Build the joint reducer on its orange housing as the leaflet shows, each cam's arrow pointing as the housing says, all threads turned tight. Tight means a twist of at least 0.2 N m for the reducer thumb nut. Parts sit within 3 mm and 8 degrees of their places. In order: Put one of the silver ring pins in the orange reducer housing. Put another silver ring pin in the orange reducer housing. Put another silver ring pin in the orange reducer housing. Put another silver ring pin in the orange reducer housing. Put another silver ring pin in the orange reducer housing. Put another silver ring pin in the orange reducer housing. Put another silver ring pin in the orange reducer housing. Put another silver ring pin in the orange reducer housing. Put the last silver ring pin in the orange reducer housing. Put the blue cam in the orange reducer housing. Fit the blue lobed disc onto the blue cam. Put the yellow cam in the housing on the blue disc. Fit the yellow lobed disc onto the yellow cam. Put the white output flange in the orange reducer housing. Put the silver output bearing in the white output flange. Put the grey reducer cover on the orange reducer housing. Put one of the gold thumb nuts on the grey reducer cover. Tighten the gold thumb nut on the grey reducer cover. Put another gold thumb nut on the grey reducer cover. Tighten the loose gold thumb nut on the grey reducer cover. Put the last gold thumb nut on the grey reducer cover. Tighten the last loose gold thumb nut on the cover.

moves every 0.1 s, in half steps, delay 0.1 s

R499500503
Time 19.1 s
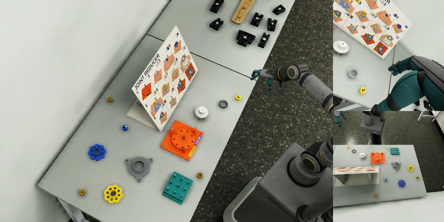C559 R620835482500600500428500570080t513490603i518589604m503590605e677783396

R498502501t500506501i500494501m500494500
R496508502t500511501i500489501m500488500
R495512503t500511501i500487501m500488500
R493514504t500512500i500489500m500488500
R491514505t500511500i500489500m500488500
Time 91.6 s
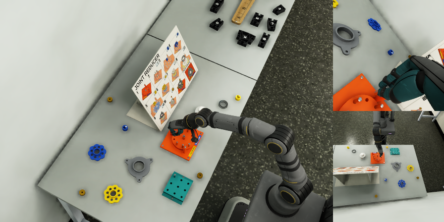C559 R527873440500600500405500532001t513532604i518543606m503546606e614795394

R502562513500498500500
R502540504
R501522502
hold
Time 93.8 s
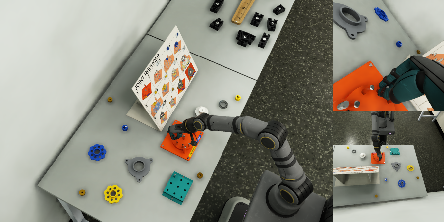C559 R527888441500600500405500531001t513532604i518543606m503546606e611801402

hold
hold
Rt500501500i500499500
Rt500499500i500501500m500501500
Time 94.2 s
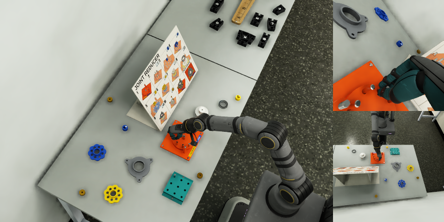C559 R527889441500600500405500531001t513532604i518543606m503546606e611801402

Rt500498500i500502500m500502500
Rt500498500i500503500m500503500
Rt500497500i500506501m500503500
Rt500495500i500510500m500505500
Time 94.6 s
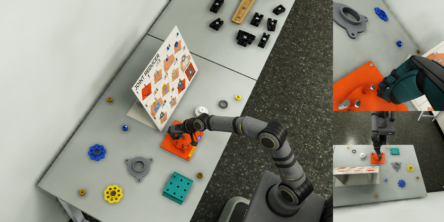C559 R527889441500600500405500531003t513530605i518542605m503548606e611801402

Rt500497500i500513501
hold
Ri500503499
R500498500
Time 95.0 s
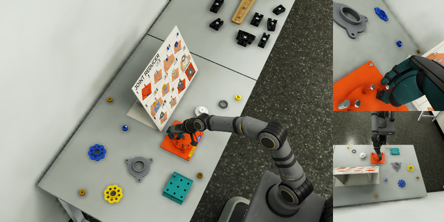C559 R527889441500600500405500531014t513526605i518553606m503553606e611801402

R500484500
R500466500
R500442500
R500426491500498500500
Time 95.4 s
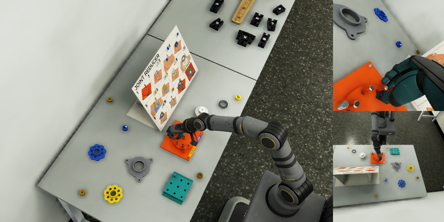C559 R527887441500600500405500531014t513526605i518552605m503553606e611801401

R501430453500490500500
R501444408500480500500
R501468369500470500500
R501484347500466500500
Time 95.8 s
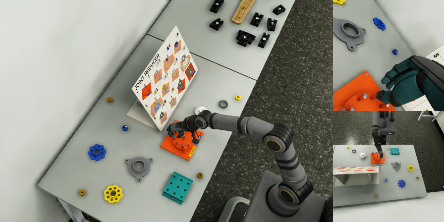C559 R527877436500600500404500527014t513526605i518552605m503553606e615796396

R503494337500464500500
R501502338500464500500
R503520355499468498500
R501542383497474499500
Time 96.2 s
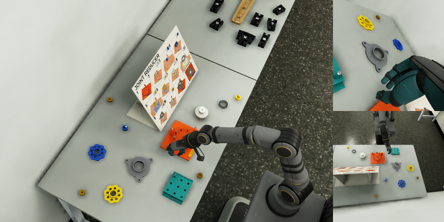C559 R527875411499600501400499508014t513526605i518552605m503553606e619790389

R501562423497482499500
R500572460
R502568486
R501556497
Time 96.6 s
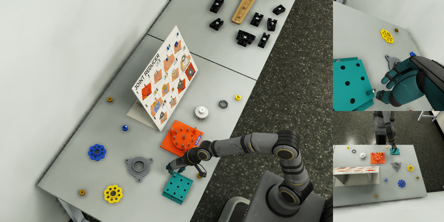C559 R527882396500600500400500496014t513526605i518552605m503553606e617791388

R501536502
hold
hold
hold
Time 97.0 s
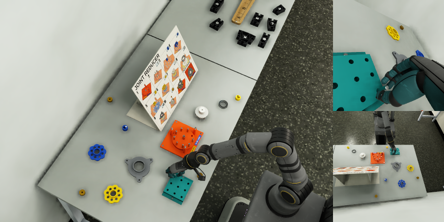C559 R527889396500600500400500496014t513526605i518552605m503553606e614794391

hold
Rt500506500i500496500m500494500
hold
Rt500506500i500495500m500494500
Rt500505500i500495500m500494500
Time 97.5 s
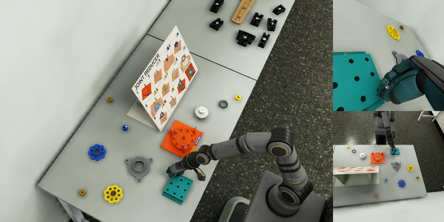C559 R527890396500600500400500496005t513530605i518549605m503548606e614794391

Rt500505500i500495500m500494500
Rt500500499m500499499
R500500500t500503499i500499499m500499499
hold
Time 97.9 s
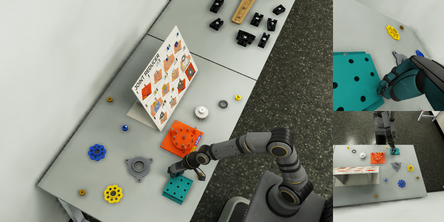C559 R527890396500600500400500496001t513532605i518546606m503545606e614794391

hold
hold
R501492502
R501478502
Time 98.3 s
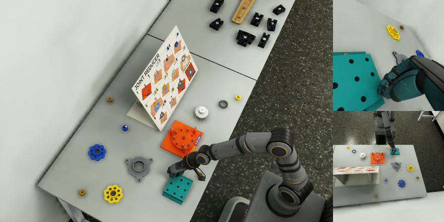C559 R527890396500600500400500496001t513533605i518547605m503545606e614794391

R501460502
R500440500
R500424500
R500410500
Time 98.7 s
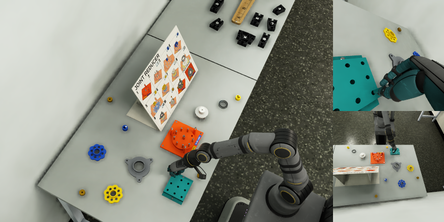C559 R527885396500600500400500496001t513533605i518547605m503545606e616792389

R501414502
R501426502
R501450502
R501472502
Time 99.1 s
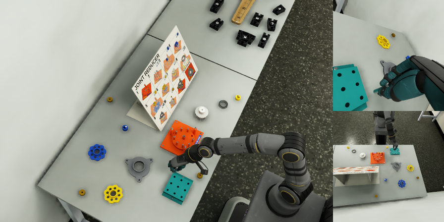C559 R527871396499600500400499496001t513533605i518547605m503545606e621788384

hold
hold
hold
hold
B503502500
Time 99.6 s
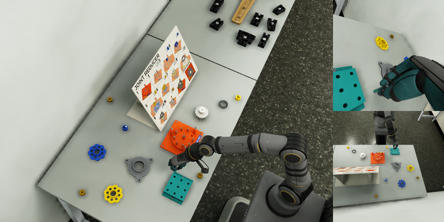C559 R527869396500600500400500496001t513533605i518547605m503545606e622787383

B513506500
B527511500
R492502502 B540517501
B550521501
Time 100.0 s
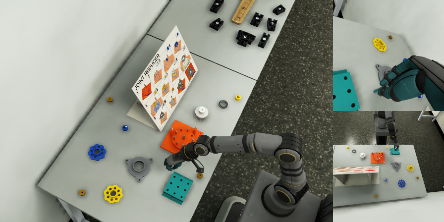C559 R520868396499600500400499496001t513533605i518547605m503545606e617788384

B556524501
B557524500
B553522500
B546519500
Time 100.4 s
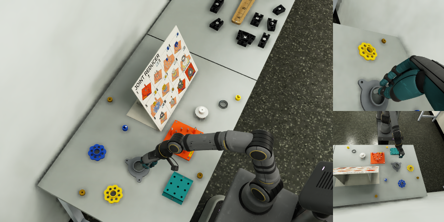C559 R498869398500600500400500496001t513533605i518547605m503545606e593788385

B535515500
B521509500
hold
hold
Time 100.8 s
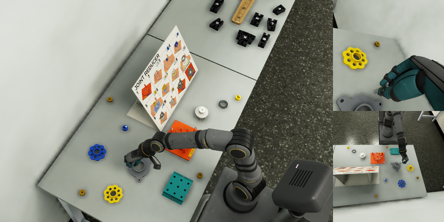C559 R482869399500600500400500496001t513533605i518547605m503545606e577788387

hold
R500500500
hold
hold
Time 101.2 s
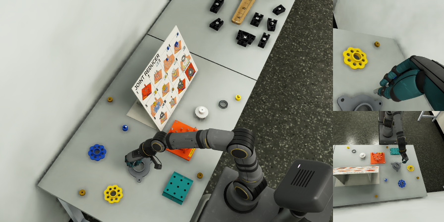C559 R482869399500600500400500496001t513533605i518547605m503545606e577788387

hold
R515500512
R536500527
R565500548
R592498566
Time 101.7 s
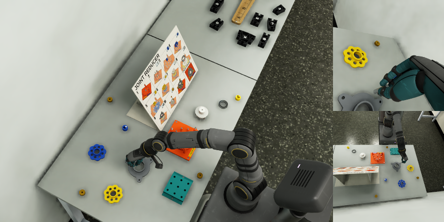C559 R484869400500600500400500496001t513533605i518547605m503545606e578787387

R612500580
R626500591
R633500594
R635500598
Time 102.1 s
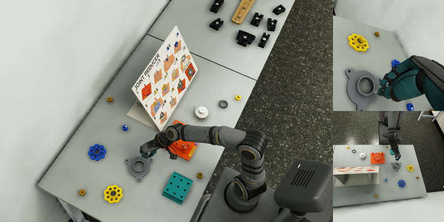C559 R500869411499600500400499496001t513533605i518547605m503545606e587784383

R636500597
R637500599
R637500599
R636502597
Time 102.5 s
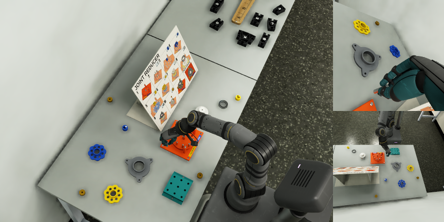C559 R521869426499600500400499496001t513533605i518547605m503545606e592783379

R630510593
R619524585
R589548565
R557568541
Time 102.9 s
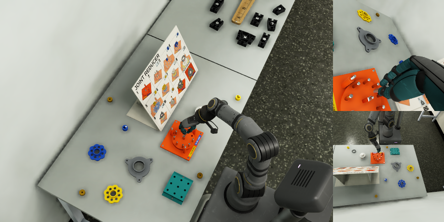C559 R542870441499600500400499496001t513533605i518547605m503545606e594784383

R526574520
R510564506
R503542501
R500522500
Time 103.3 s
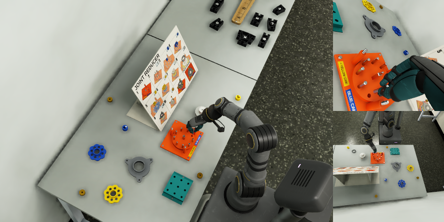C559 R549879446499600499400499496001t513533605i518547605m503545606e595786392

hold
hold
hold
hold
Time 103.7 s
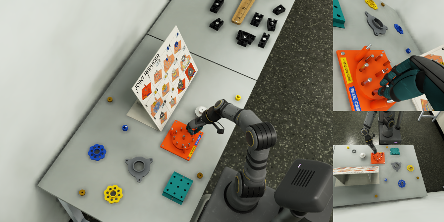C559 R549883446500600500400500496001t513533605i518547605m503545606e595786394

hold
hold
R498500501
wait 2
R499504503
R501508506
R501510506
R498510505
R497510504
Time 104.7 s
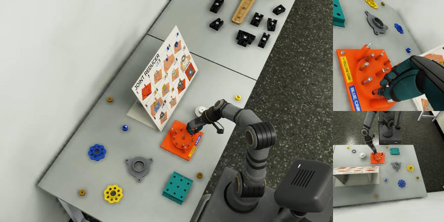C559 R549884446500600500400500496001t513533605i518547605m503545606e595787395

R495510503
R495512503
R495510503
R496512502
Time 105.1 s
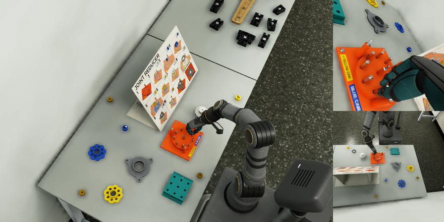C559 R549886447500600500400500496001t513533605i518547605m503545606e594787396

R500512500
R502512499
R502512499
hold
